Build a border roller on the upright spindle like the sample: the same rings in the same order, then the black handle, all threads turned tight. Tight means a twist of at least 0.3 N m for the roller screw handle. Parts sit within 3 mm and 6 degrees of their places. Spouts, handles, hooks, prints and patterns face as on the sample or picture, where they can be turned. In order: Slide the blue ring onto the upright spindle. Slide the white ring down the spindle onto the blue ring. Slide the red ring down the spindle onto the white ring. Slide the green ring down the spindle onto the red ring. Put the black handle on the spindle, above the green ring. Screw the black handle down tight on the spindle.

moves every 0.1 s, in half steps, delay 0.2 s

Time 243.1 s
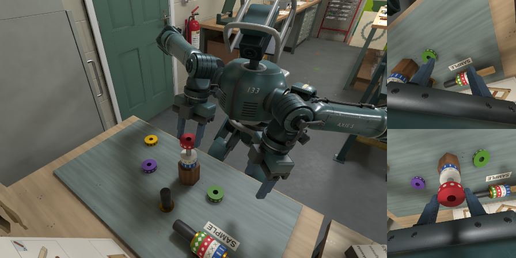C539 R498605370485597479581500441051e481556452 L542613339483598497517500401066e623576354

R500538500
R500530500e499502498
R500518500
R501508502
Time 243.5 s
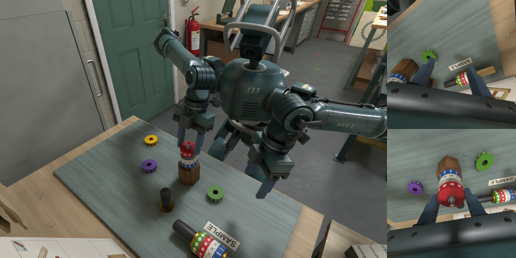C539 R498613370485597479581500441051e478559451 L541613339483598497517500401066e623576354

hold
hold
R500502500
R500502500500500500515
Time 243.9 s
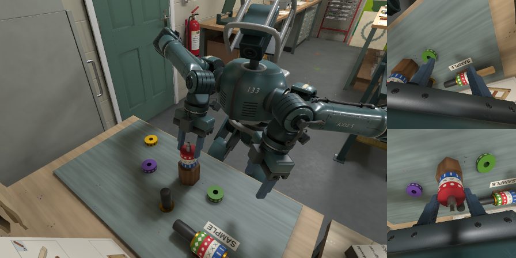C539 R498615370485597479581500441051e478558451 L542613339483598497517500401066e623576354

hold
R500500500
hold
L498500501500500500504
R500498500 L491506505
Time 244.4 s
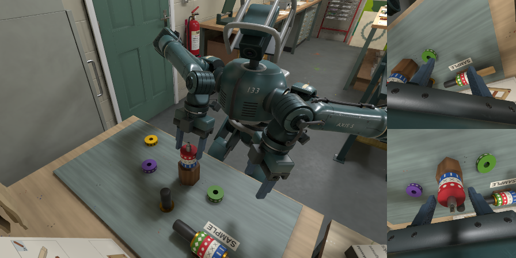C539 R498615370485597479581500441066e478558451 L541613339483598497517500401066e623576354

R500496500 L480514514
R500484500 L464526525
R498468501 L446538535
R500444507 L439548542e450490494
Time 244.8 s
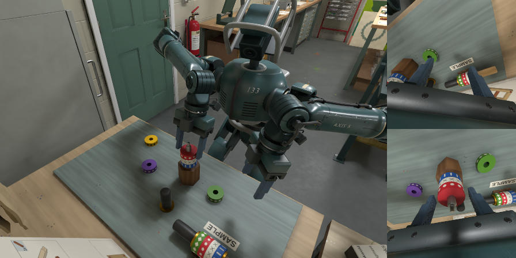C539 R498615370485597479581500441066e478558451 L540615340483598497517500401070e621576353

R500424516 L439552542e449492495
R501422541 L444556539e449498495
R501440566 L452556532
R501468587 L467546523
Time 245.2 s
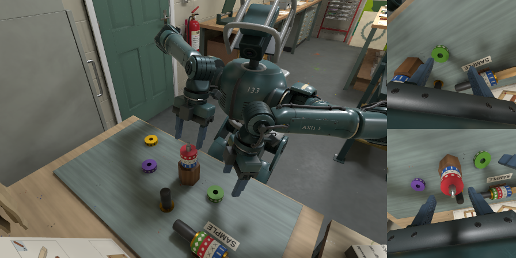C539 R498603372485597479581499441066e480555454 L527624349483599497517500401070e611574352

R503496597 L484532512
R502520600e465484580 L495516503
R503532597e469490578
R502540596
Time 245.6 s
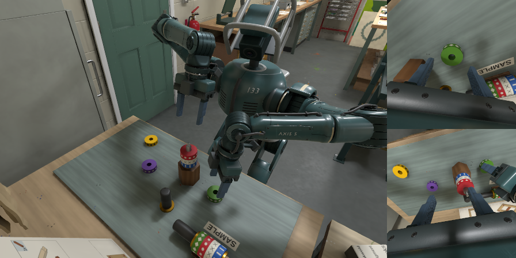C539 R498596389485596478581499442066e474550468 L520634354483599497517500401070e604576351

R502546591 L502500499
R501548587
R502546580
R502536556e488506539
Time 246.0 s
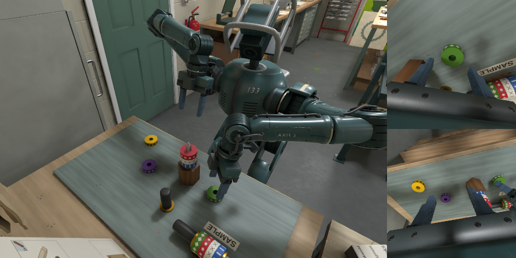C539 R499604410485596478581499442066e467549485 L520635354483598497517500401070e604576351

R501522534
R500512516
hold
R500500500
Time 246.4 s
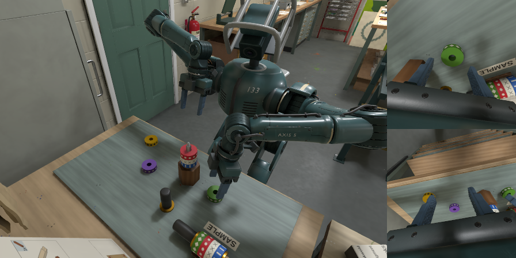C539 R499611422485596478581500442066e464551495 L520635354483598497517500401070e604576351

hold
L500502500500500500494
L500512500
L500524500
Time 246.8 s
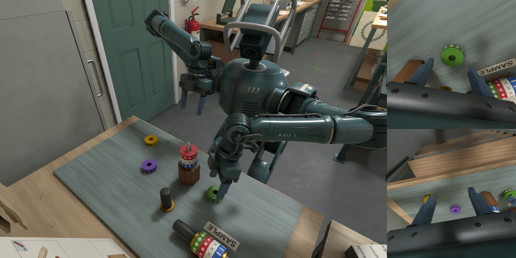C539 R499612423485597479581500441066e463551495 L520635354483598497517500401070e604576351

L499536498
L499544498
L500538500
L500524500
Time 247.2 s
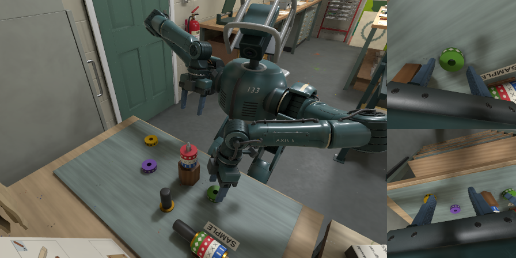C539 R499612423485597479581500441066e463551495 L520641353483598497517500401064e604578350

L500512500
hold
hold
L500500500500500500482
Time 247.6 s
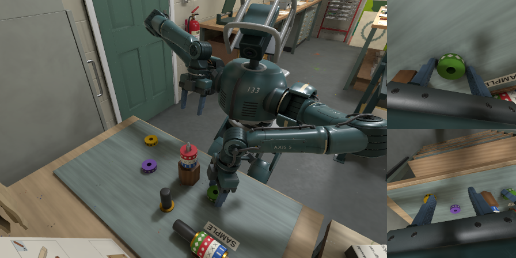C539 R499612423485597479581500441066e463551495 L520646354483598497517500401064e603580349

hold
hold
hold
hold
hold
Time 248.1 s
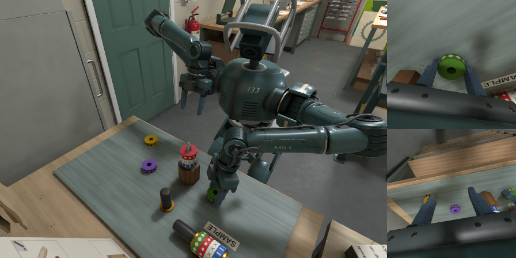C539 R499612423485597479581500441066e463551495 L520646354483598497517500401051e603580349

L500486500500500500494
L500468500e502482508
L498440501e503472512
L496418505e501470513
L493404508500498500500e496466516
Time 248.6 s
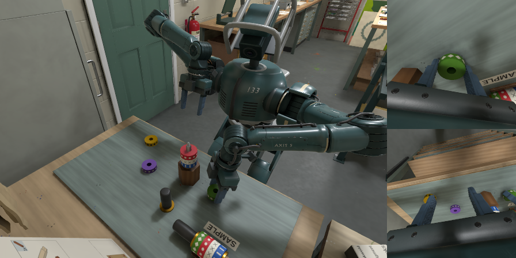C539 R499612423485597479581500441066e463551495 L520642353483598497517500401051e603578349

L490400510500496500500e489462520
L483402514500496500500e481460523
L478404517502494499500e473460525
L470406524500492500500e463458528
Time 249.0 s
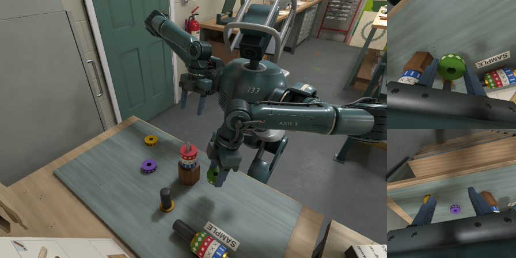C539 R499612423485597479581500441066e463552495 L518623355483598496519500402051e603571353

L462414531500490500500e453458531
L449428541500488500500e442460536
L442446547500486500500e437466539
L443482545500486500500e442480531
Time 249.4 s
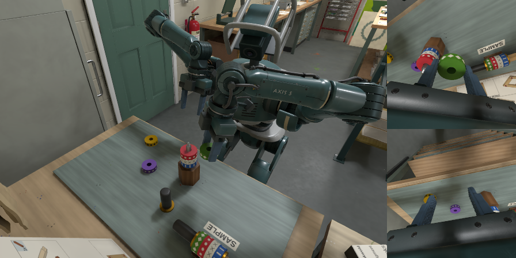C539 R499612423485597479581500441066e463551495 L512603360483599496524500403051e595562359

L452514537500488500500e455494519
L469532522501492502500e475504505
L487532510e492506498
L497520502
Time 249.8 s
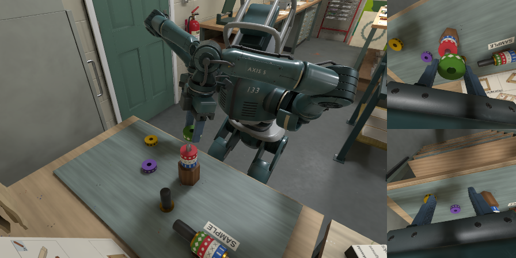C539 R499612423485597479581500441066e463551495 L500598369484599494534500406051e582557366

hold
hold
hold
L501510502
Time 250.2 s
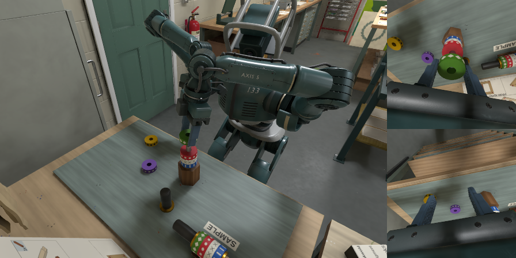C539 R499612423485597479581500441066e463551495 L499602370484598494535500406051e581558365

L501520502499500498500
L500526500
L500528500
L500532500498500501500
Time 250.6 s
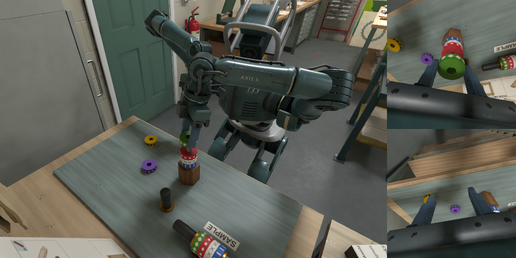C539 R499612423485597479581500441066e463551495 L499605370484599494535500406051e581559365

L500532500
L502526499
L500518500
L500508500
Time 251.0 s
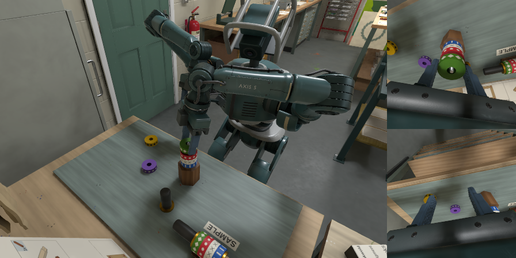C539 R499612423485597479581500441066e463551495 L499611371484598493535499406051e581561363

hold
hold
L500502500500500500515
hold
hold
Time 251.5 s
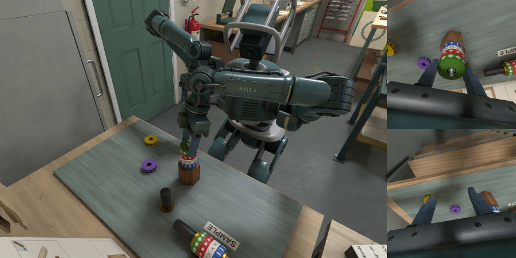C539 R499612423485597479581500441066e463551495 L499613371484598493535499406051e582562362

hold
L500498500
hold
L500488500
L500472500
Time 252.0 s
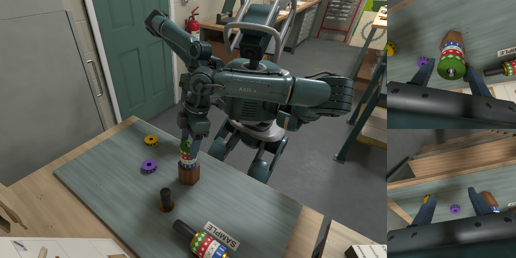C539 R499612423485597479581500441066e463551495 L499613370484598493535499406066e582562362

L498462497502494499500e495484515
L494462490501484497500
L490472483502474496500
L487486477502466496500
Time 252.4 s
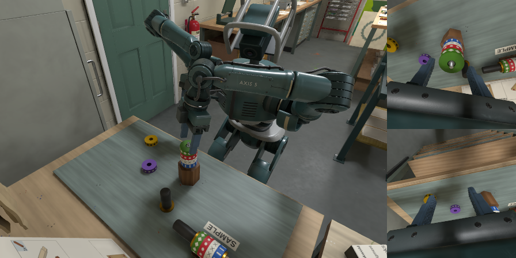C539 R499612423485597479581500441066e463551495 L498607370484599493538499408066e581560364

L486498476502462496500
L486504476502462496500
L486508476502462496500
L486510476503462498500e475502512
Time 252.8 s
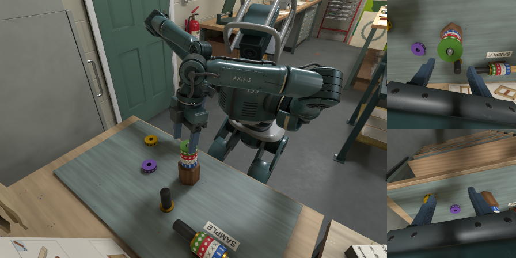C539 R499612423485597479581500441066e463551495 L496604365489599491560499420066e577559367

L486512476503462498500e475502512
L486512476503462498500
L486516476503462498500
L486518476503462498500
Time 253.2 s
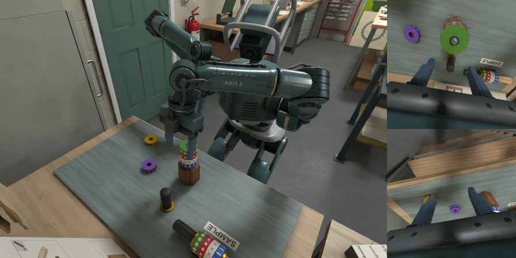C539 R499612423485597479581500441066e463552495 L493606360494599491581500441066e571559369

L486518476505462497500
L485518478506462499500
L485522478504462500500
L484522477504462500500
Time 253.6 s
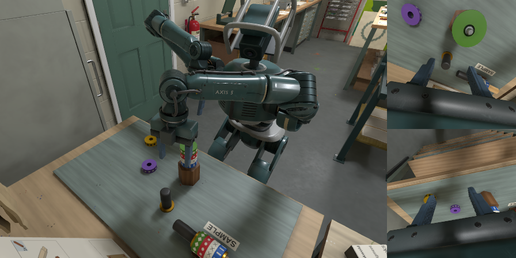C539 R499612423485597479581500441066e463552495 L490610355498600494594500466066e565563370

L484524477504462500500e472518507
L486526476504462500500
L484528477504462500500
L485532478504464500500
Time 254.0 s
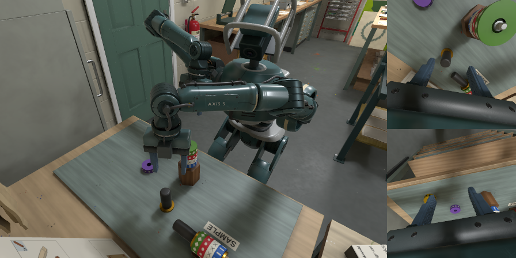C539 R499612423485597479581500441066e463552495 L486615350500600497600500494066e559567371

L487534482503470501500
L490530487501478502500
L495522491501488502500e497520488
Le499512491
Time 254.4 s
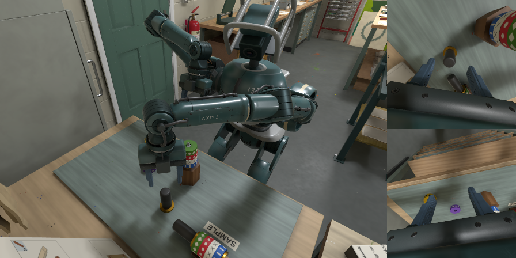C539 R499612423485597479581500441066e463552495 L484622346500600500598500519066e554573371

hold
hold
hold
hold
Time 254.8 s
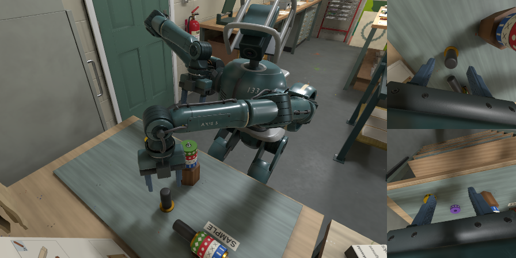C539 R499612423485597479581500441066e463552495 L483624345500600500597500522066e554576369

L501510497500500500480
L501524495
L500544493
L500558496
L500562500
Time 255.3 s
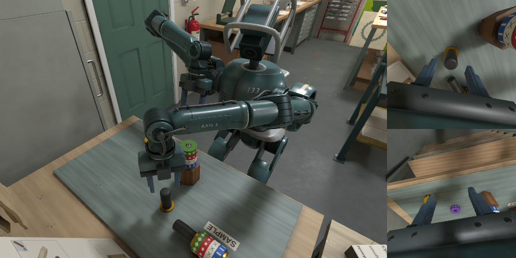C539 R499612423485597479581500441066e463552495 L483626344500600500597500522053e554577368

L500554500
L500540500
L500524500e499502498
L500512500
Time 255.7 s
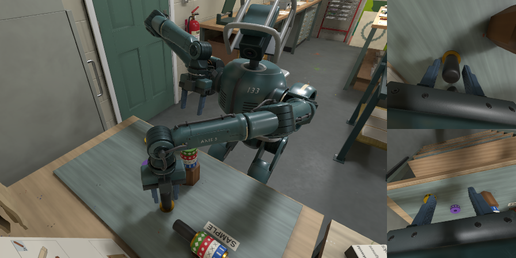C539 R499612423485597479581500441066e463552495 L483638344500600500598500522046e555581365

hold
hold
L500500500500500500477
hold
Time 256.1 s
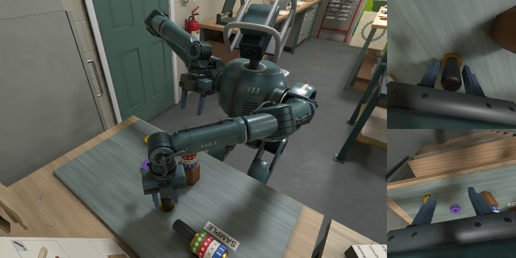C539 R499612423485597479581500441066e463551495 L483642344500600500598500522046e555582365

hold
hold
hold
hold
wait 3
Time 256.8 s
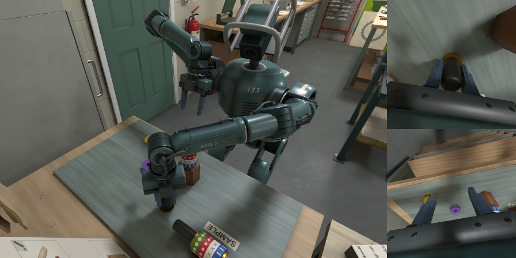C539 R499612423485597479581500441066e463552495 L483642344500600500597500522031e555582365

hold
hold
L500500500500500500490
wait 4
L501484502
L503464505500496500500
L508434514500488500500
L513412523500480500500
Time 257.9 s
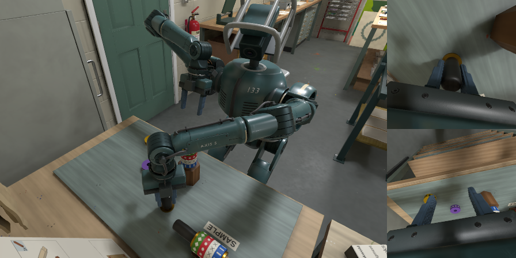C539 R499612423485597479581500441066e463552495 L483641344500600500598500522030e555581365

L518400531500474500500e518444520
L521398536502470499500e518442524
L522398538502466499500e519446526
L525400539500466500500e519450526
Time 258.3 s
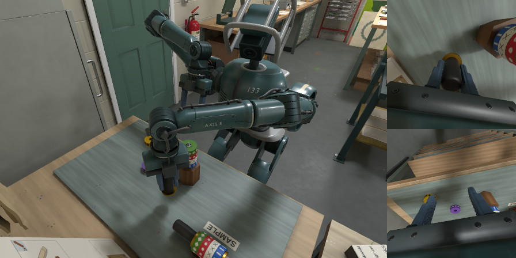C539 R499612423485597479581500441066e463552495 L486624348500600500594500535030e559572368

L526406541500466500500e519452528
L524410542502464499500e517456529
L524418542502462499500e515460530
L524430542500464500500
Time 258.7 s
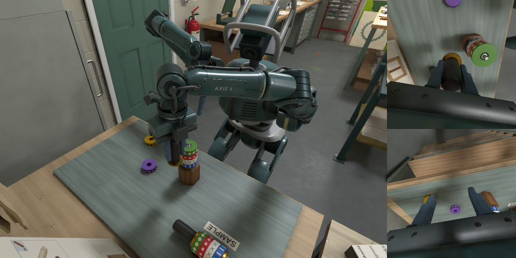C539 R499612423485597479581500441066e463552495 L491602357500600500582500558030e563561373

L523450540500464500500
L523472540502466499500
L520508530502472499500
L512538521500480500500
